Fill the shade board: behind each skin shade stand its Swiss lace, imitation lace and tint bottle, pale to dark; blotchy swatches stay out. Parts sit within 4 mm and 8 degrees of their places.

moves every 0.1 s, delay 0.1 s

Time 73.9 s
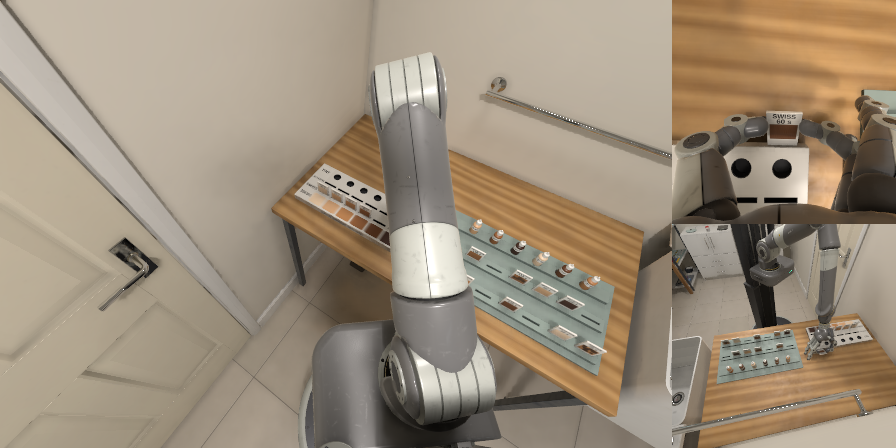C557 R571711416526590534581498442037t500468658i530600674m500529660r470600674e527565347

R496491494492500505500
R495493493493500505500e521490494
R495494493493500505500e520492495
R496494492493500505500e517494496
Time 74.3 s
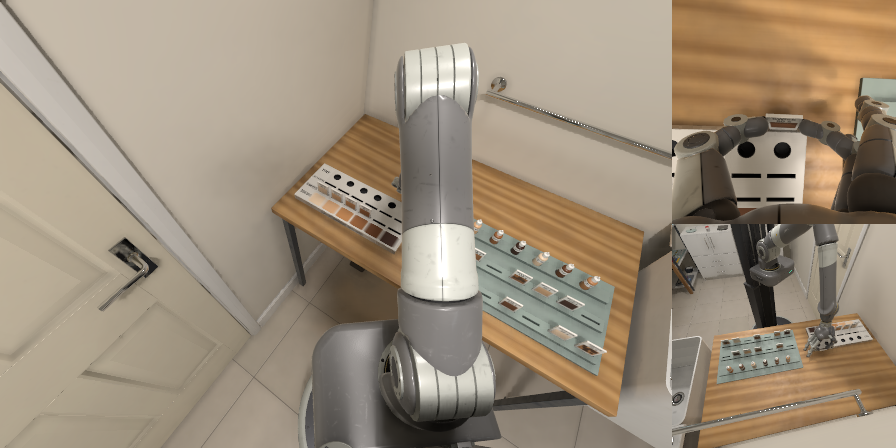C557 R569708413520595524581498442037t500468658i530600674m500529660r470600674e534560344

R494495493493499505500e516495496
R495497493493499505500e515497498
R498498496493500504500e514501500
R499499499494500504500i500501500m500496498r500501499
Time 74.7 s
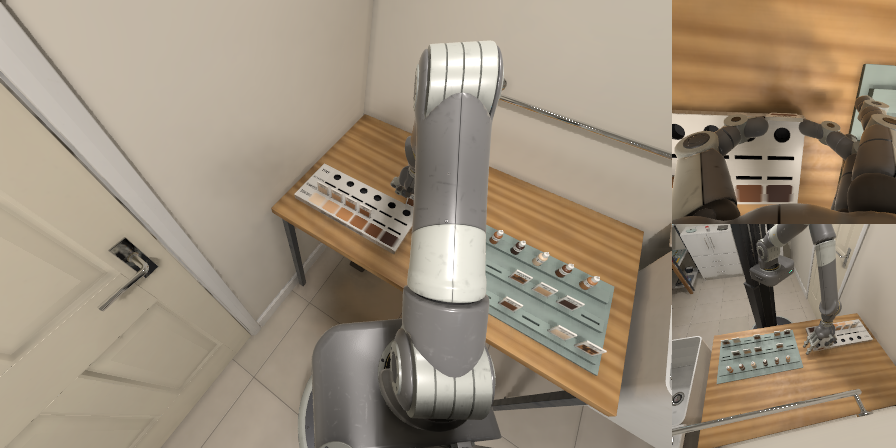C557 R567706410513598514582497443037t500468658i530600674m500529660r470600674e540559343

R500500500t500502499i500504498m500497499r500504498
R501499500i500506497r500507496
R501494502502500499500i500507496r500508496
R502488504504500498500i500506496
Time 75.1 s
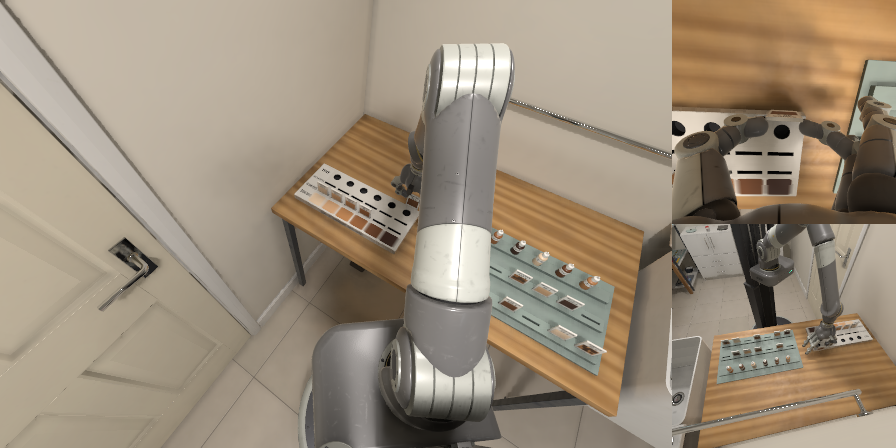C557 R567705410512598513582498443037t500468658i530605671m500529660r470605671e542559343

R503482504503500498500i500504497r500504498
R503478503
R502485503
hold
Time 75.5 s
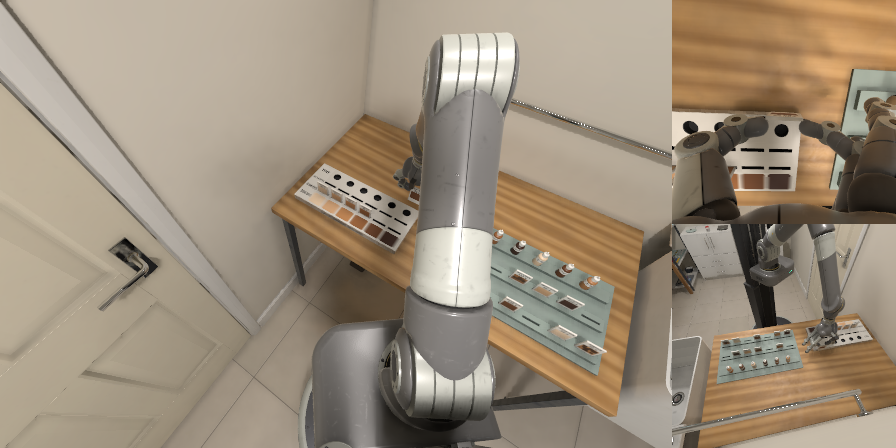C557 R568697412514598516582498443037t500468658i530609668m500529660r470610669e541555340

R500500500
hold
R499499499
R499493499
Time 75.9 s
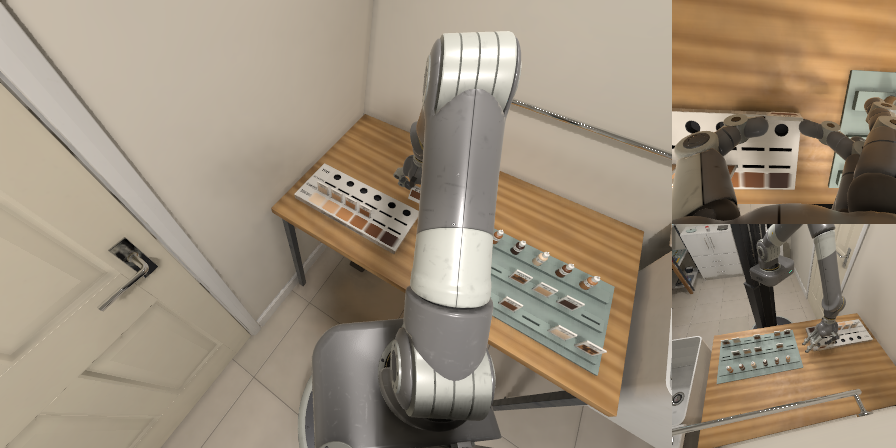C557 R568697412514598515582498443037t500468658i530609668m500529660r470610669e541554339

R497487496i500501500r500501499
R489487484502500499500
R481491472503500498500
R479498468506500496500
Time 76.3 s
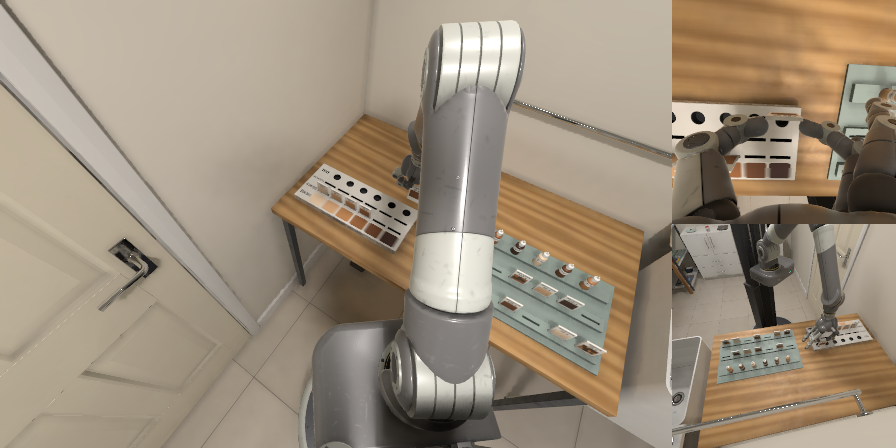C557 R563693405515597518582498443037t500468658i530610668m500529660r470610668e536548333

R480504471509500495500
R482508474509500495500
R485513478506500496500
R489518484504500497500t500503499m500496499r500499501
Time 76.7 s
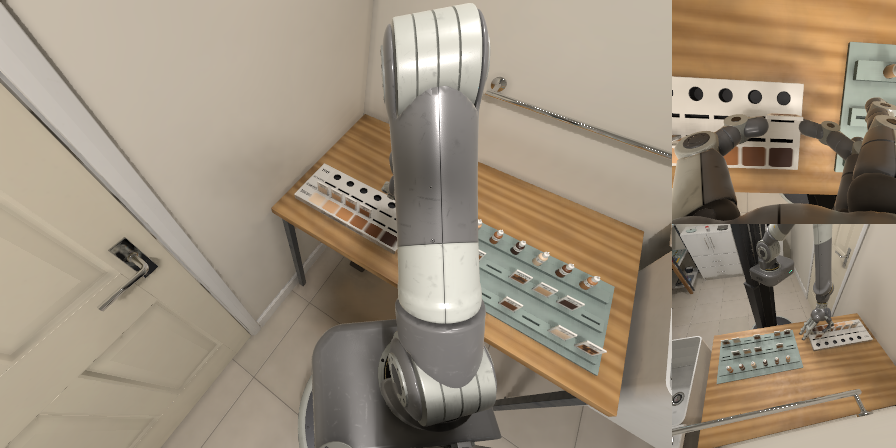C557 R556696394521593530582500443037t500468658i530610668m500529660r470610668e522545329

R495518491i500499501r500498501
R498513496i500498501
R500507499r500497501
Rm500495498r500498501
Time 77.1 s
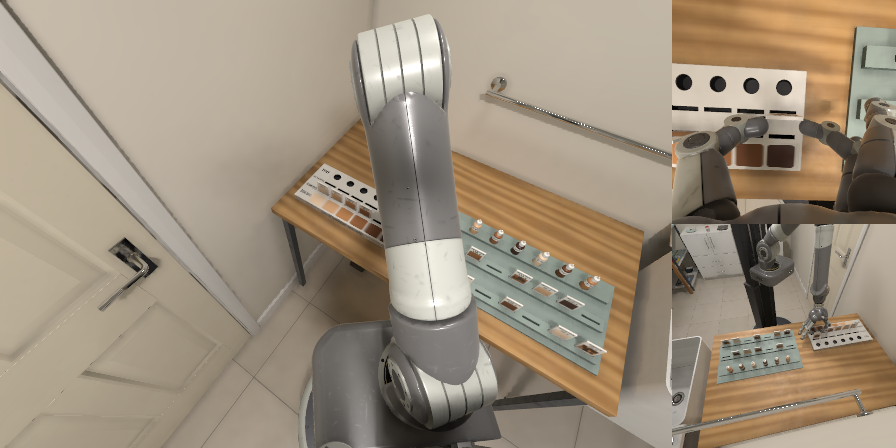C557 R554702392523592531582499443037t500469658i530608669m500529660r470608669e517549332

Ri500498501
Ri500498501r500499501
R500500500i500497502r500498501
R500501500502499499500r500498502
R500503500503499498500i500497501r500497502
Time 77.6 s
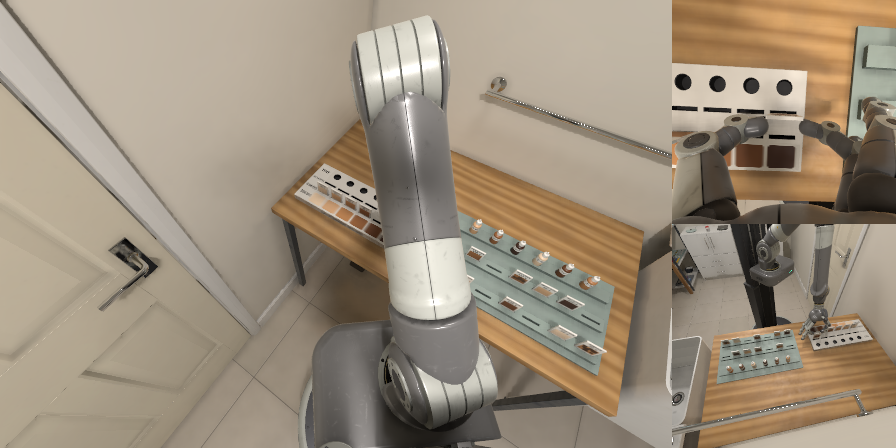C557 R554702392523592532582499443037t500469658i530606671m500529660r470606671e516549332

R500504500i500498501
R500504500t500503498i500498501r500497501
R500505500i500499501r500498501
R500508500i500498501m500494498
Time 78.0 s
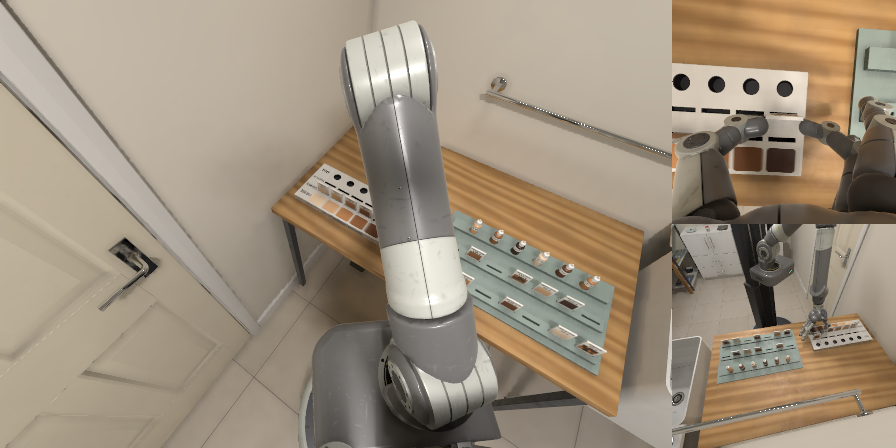C557 R554704392524591534583499444037t500469658i530603672m500529660r470602672e514551334

R500508500i500498501r500499501
R500507500i500498501r500498501
hold
Rt500504499i500499501
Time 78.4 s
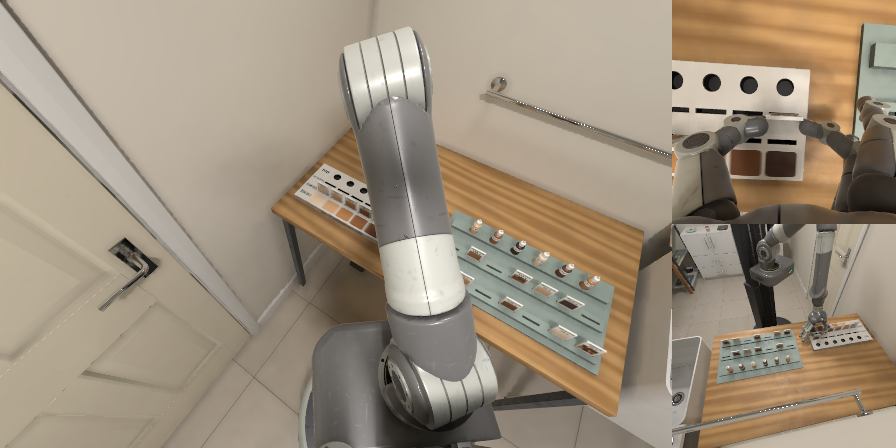C557 R554707392524591534583499444037t500468658i530601673m500529660r470601673e514553335

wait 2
Rt500503499m500496498
Rt500501500m500499500
Rt500499500m500501500
Rt500497500m500503500
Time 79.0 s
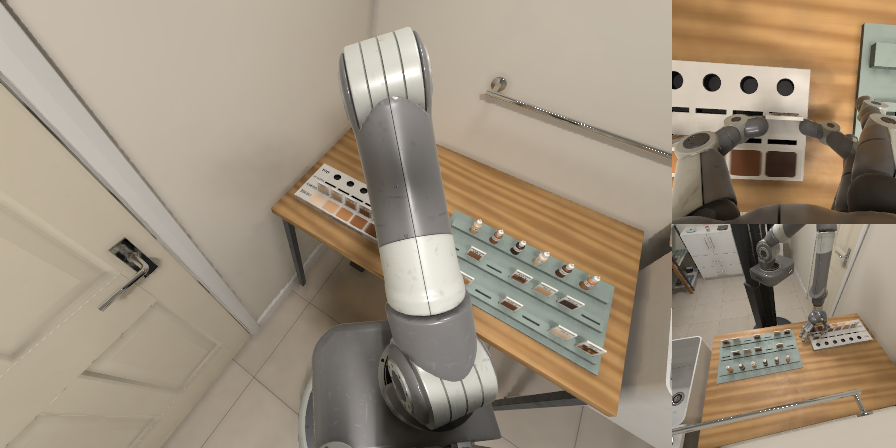C557 R554707392524591534583499444037t500468658i530601674m500529661r470600674e514553335

Rt500496500m500504500
Ri500508495r500508496
Ri500515490r500515491
Ri500516490r500518488
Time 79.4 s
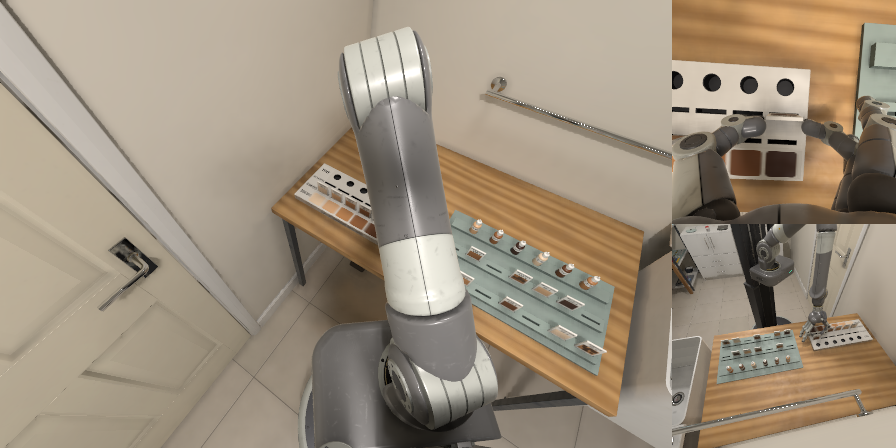C557 R554707392524591534583499444044t500465658i530607670m500533661r470607670e514553335

R500498499i500515490r500515489
R499489497i500511492r500511492
R497479496r500507495
R497474495i500504496r500503497
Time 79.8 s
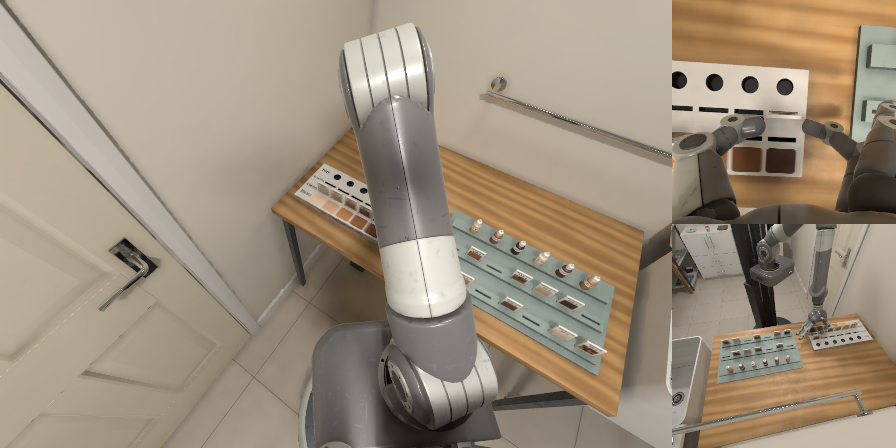C557 R553702391524591534583499444045t500465658i530622659m500533661r470623658e514549332

R497475495
R497476496i500503497
R497475497i500505496r500501499
R498476498
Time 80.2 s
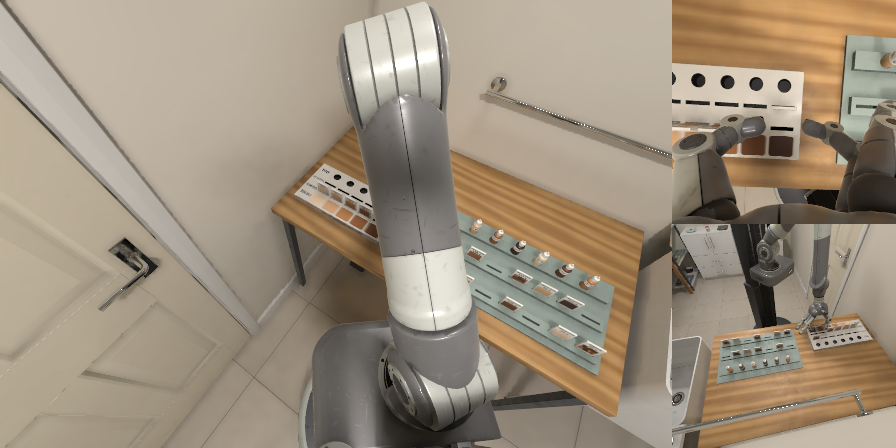C557 R552691389524591534583499444045t500465658i530622660m500533661r470624657e514541322

R500480499i500503497
R501489500
hold
R500500500
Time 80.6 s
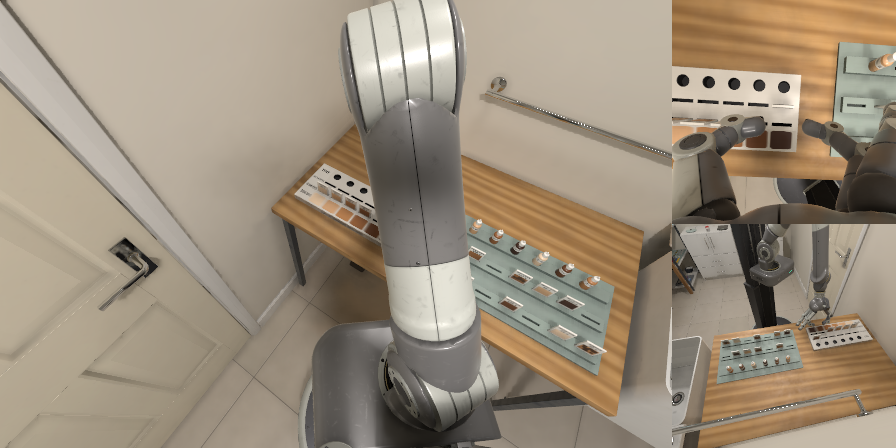C557 R552685389524591534583499444045t500465658i530625657m500533661r470624657e514538318

hold
hold
Rt500492508m500508507
Rt500477517m500527517
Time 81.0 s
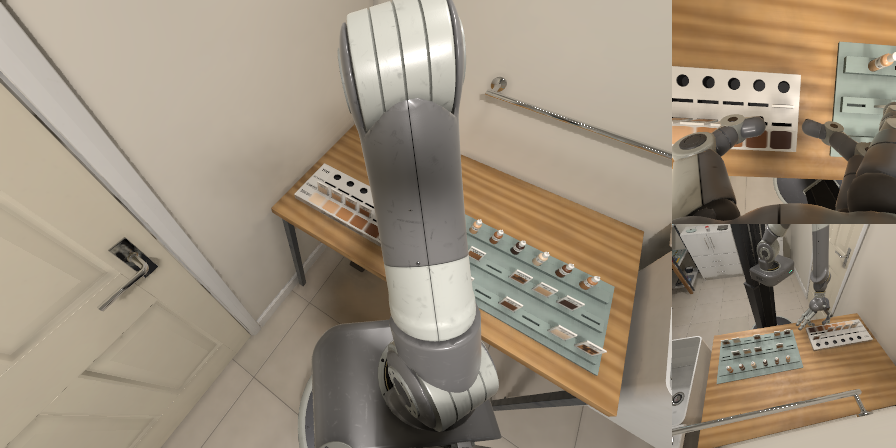C557 R552685389524591534583499444047t500464659i530625657m500534662r470624657e514538318

Rt500454519m500540518
Rt500455512m500543511
hold
Rt500485499m500517499
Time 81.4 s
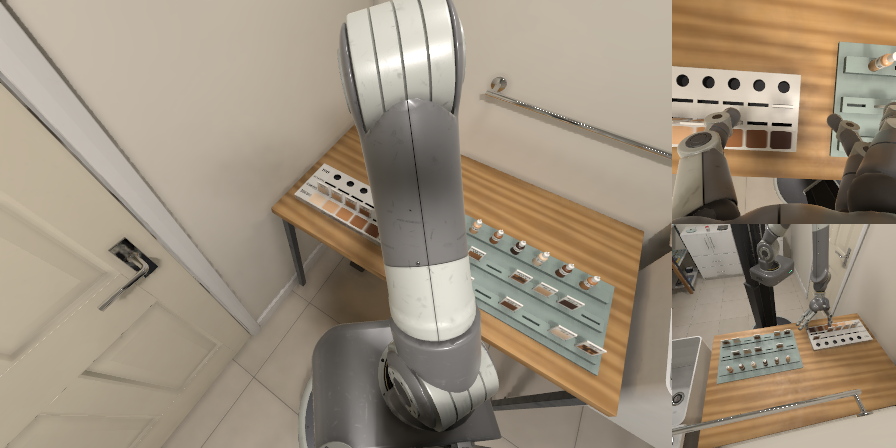C557 R552685389524591534583499444142t500417678i530625657m500582680r470624657e514538318

Rt500491497m500509498
Rt500494498m500505499
R500499500t500501498m500496499
R500498500t500510499m500488500
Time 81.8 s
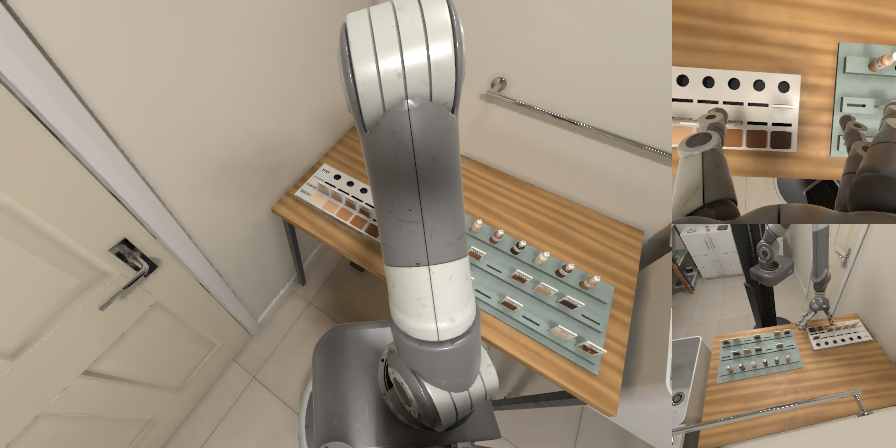C557 R552685389524591534583499444152t500409676i530625657m500589678r470624657e514538318

R500497500t500511500
R500496500t500511500m500489500
R500494500500498500500t500508500m500489500
R501493501499494499500t500507500m500489500
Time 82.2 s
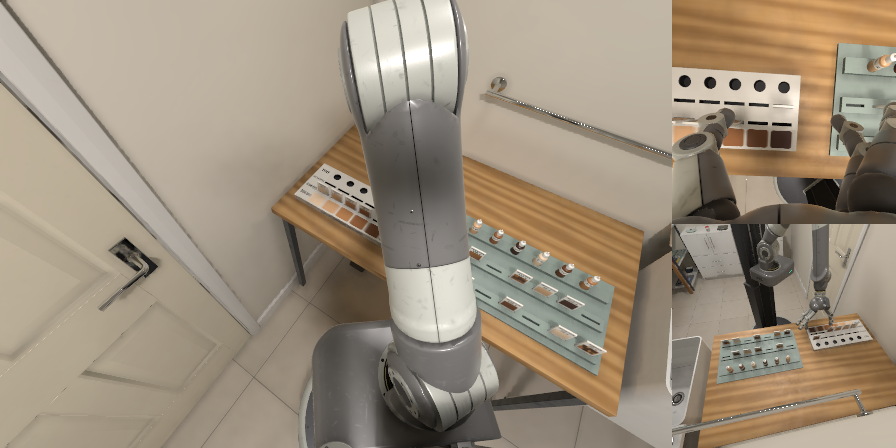C557 R552683389523591534583499445128t500423676i530625657m500574678r470624657e515537316

R502492501497490499500t500506500m500489500
R503492504495486498500t500506500m500489500e526492496
R505494506495482497500t500507500m500489500e531494499
R505500507494479497500t500508499m500489500e533498504
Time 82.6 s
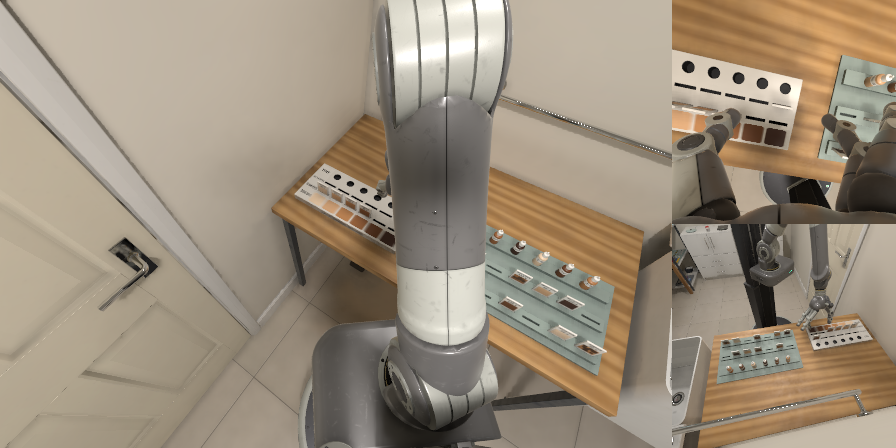C557 R553680390520592533593493464107t500430677i530625657m500560678r470624657e524534315

R504506507493476498500t500508499m500489500e534502509
R504511505492474497500t500509500m500488500e534505511
R503514503492473497500t500509500m500488500e534507511
R502514502492472497500t500509500m500488500
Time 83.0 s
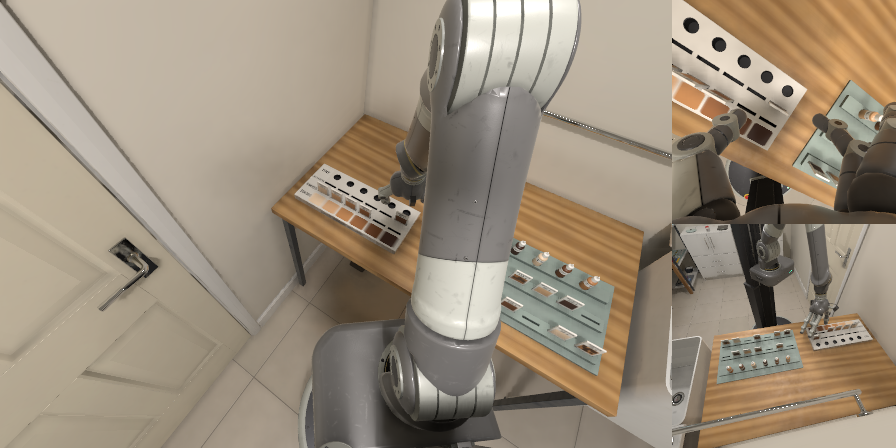C557 R555685392512595528599486503085t500439676i530625657m500547678r470624657e538536319

R501512502492471497500t500509500m500488500
R501511502492472497500t500509500m500488500
R501511501491473497500t500509500m500487500
R501510501492474497500t500511500m500487500
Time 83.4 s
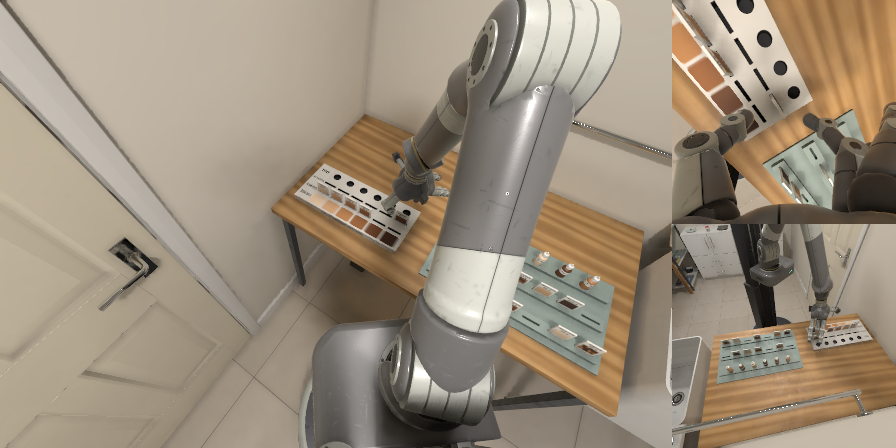C557 R555690393507598520587484547061t500448676i530625657m500533678r470624657e549540323

R500510501493476497500t500512500m500487500
R500509501494478497500t500512500m500487500
R500507501495481498500t500512500m500494500
R500507500496486498500t500513500m500495500
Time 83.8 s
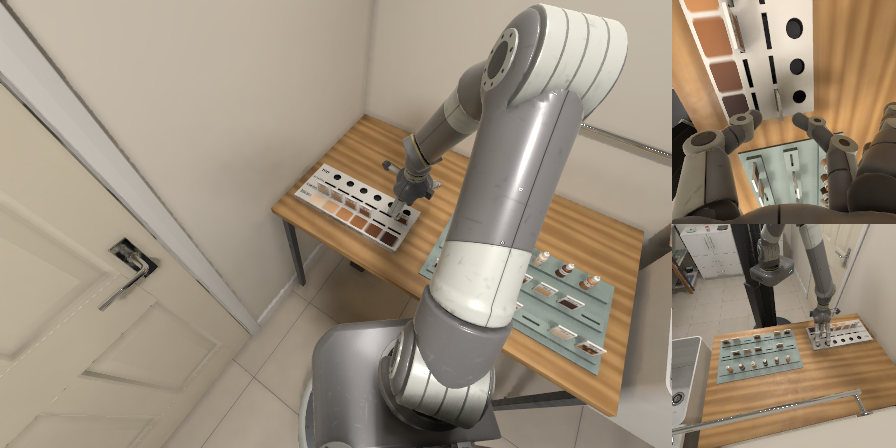C557 R555694393506599512565487575034t500461676i530625657m500519679r470624657e555545327

R501506500497490498500t500513500
R499505500498494499500t500513500
R500504501t500513500
R500503500500499500500t500502499i500499501m500496498r500499501
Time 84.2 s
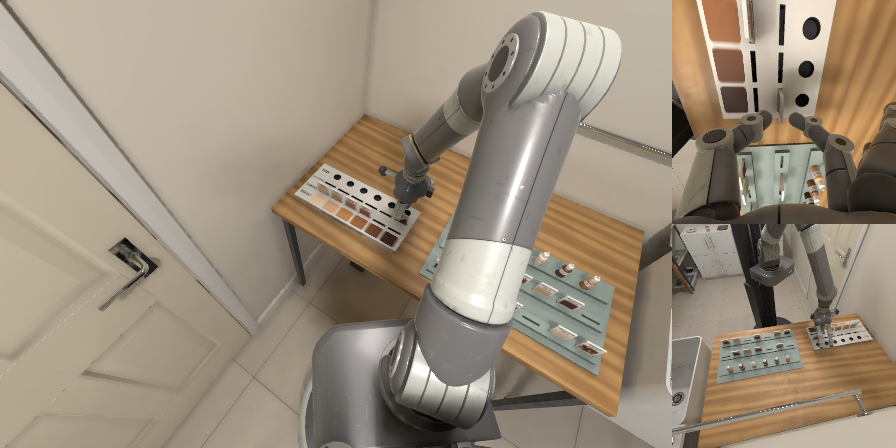C557 R555696393506599510557488581018t500475676i530625657m500517679r470624657e556547329

R500502500t500503498i500493506m500492497r500495505
Rt500502499i500500501m500498499r500501500
Rt500506499i500498502m500497499r500498502
Rt500506499i500493505m500497499r500496503
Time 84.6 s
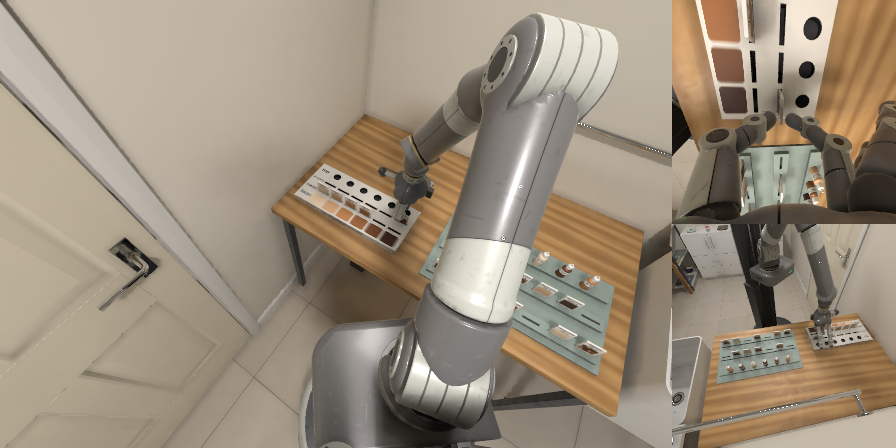C557 R555697393506599510556488582010t500479675i530622659m500512677r470623659e556547330

Ri500492506r500493506
R500502500t500501501i500503497m500505502r500504496
R500507499m500506502r500505496
R499512499r500505496
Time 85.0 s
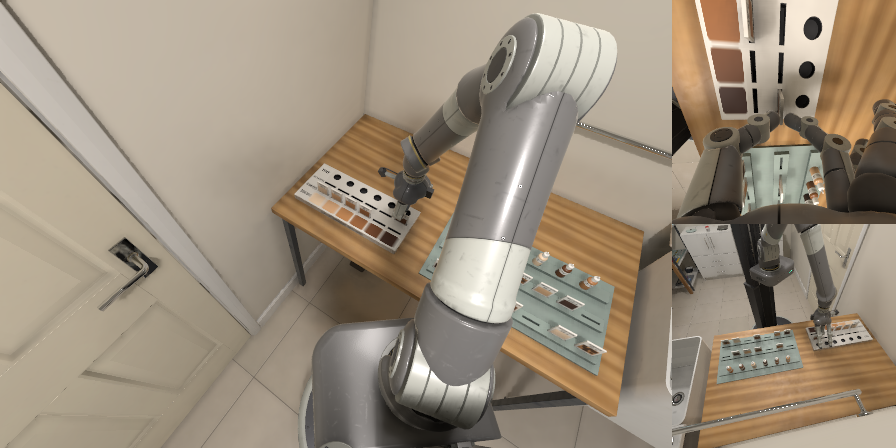C557 R555698393506599510556488582008t500482675i530621660m500514677r470619662e556548330

R499514499r500505496
R500513500r500505495
Rr500504496
R500502500r500504496
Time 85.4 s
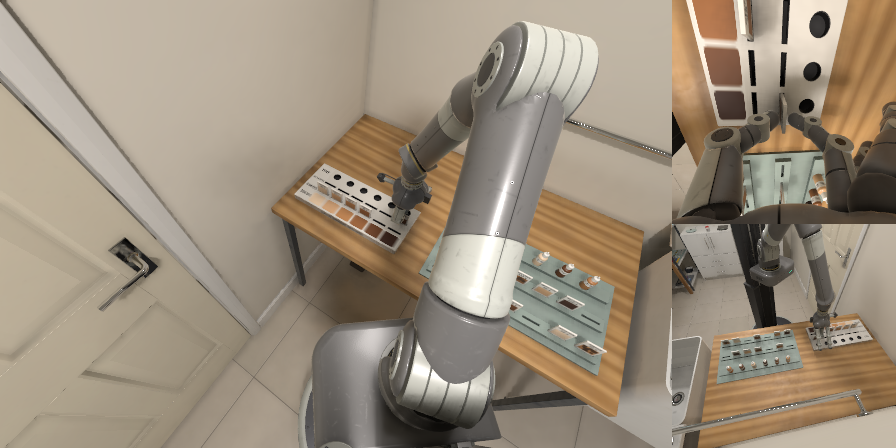C557 R555703393506599510556488582010t500482676i530624657m500516678r470621660e555551333

Rr500503497
hold
Rt500505500m500496500
Rr500504496
Rm500495500
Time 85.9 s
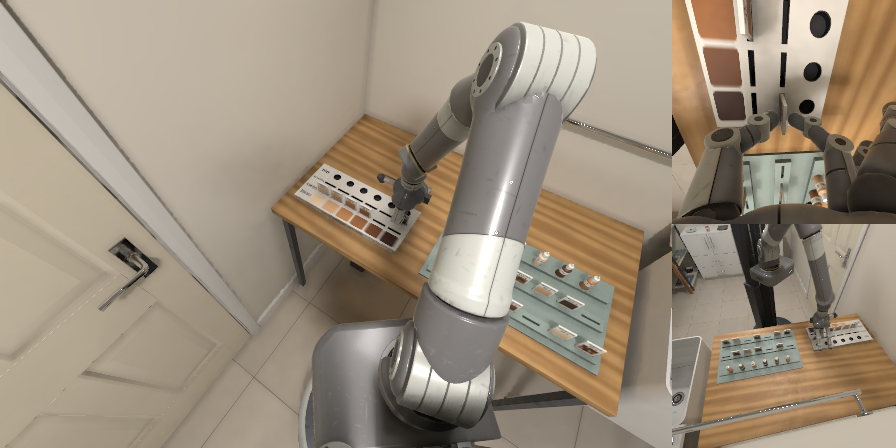C557 R555703393506599510556488582008t500483676i530624657m500514678r470620661e555551333

Rt500505500m500495500
Rt500501500m500499500
Rt500505498i500498502m500492497r500503497
Rt500510495i500494505m500484492r500499500
Rt500514493i500493506m500479489r500496503
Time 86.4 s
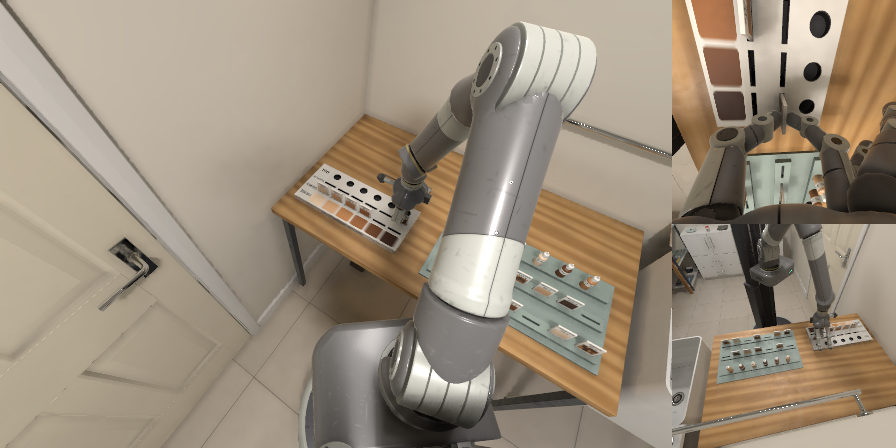C557 R555703393506599510556488582001t500487676i530623658m500511678r470619662e555551333

R500498500t500513494i500492506r500494504e505500499
R500490500t500513494i500492506m500479490r500496503e506495494
R497481499i500492506r500497502e501489489
R484475498i500492505e492485486
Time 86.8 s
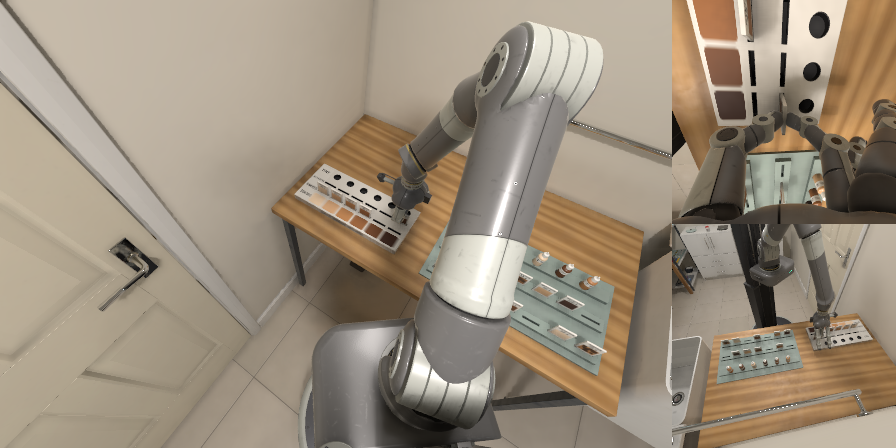C557 R555700393506599510556488582000t500488675i530614665m500510677r470608670e556548331

R471476497499501500500i500492505
R462489496i500492505r500502499
R461505496i500492505
R474514498i500492505
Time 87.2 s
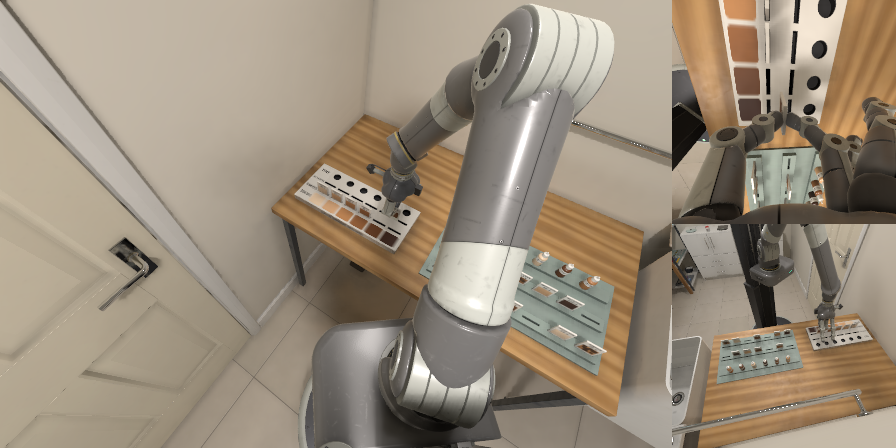C557 R541693392506599509557489581000t500488675i530605671m500510677r470606672e548545329

R489514499i500493504
R498509499
hold
hold
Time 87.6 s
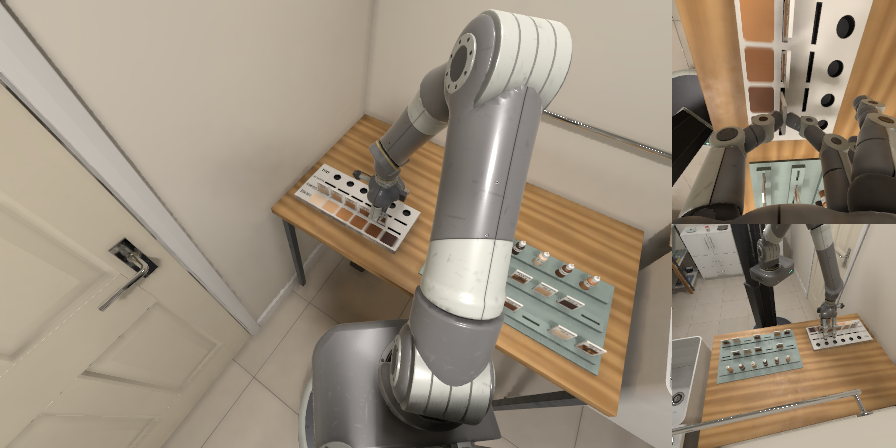C557 R536698391507599509557489581000t500488675i530597676m500510677r470608670e545547332

hold
R500501502
R499503504
R499504503
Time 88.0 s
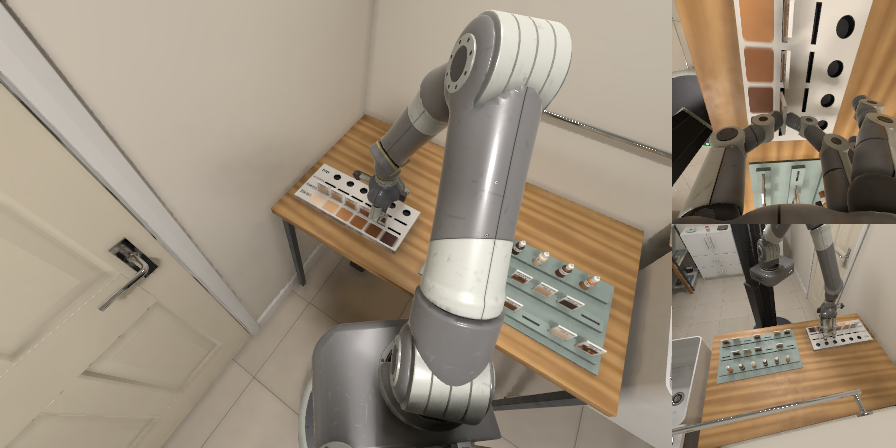C557 R536698392506599509557489581000t500488675i530597676m500510677r470608670e545548333

R500504501
R501505501
R500507500
R500508500
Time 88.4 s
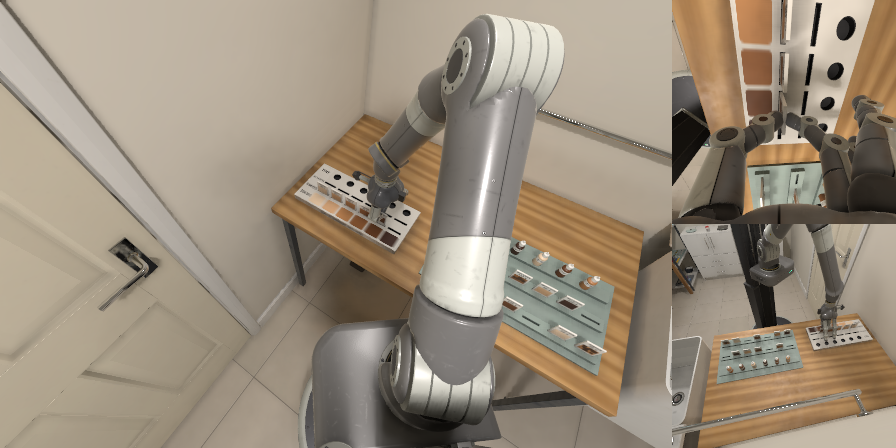C557 R536701392506599509557489581000t500488675i530597676m500510677r470608670e545549334

R500508500
R500505500
hold
hold
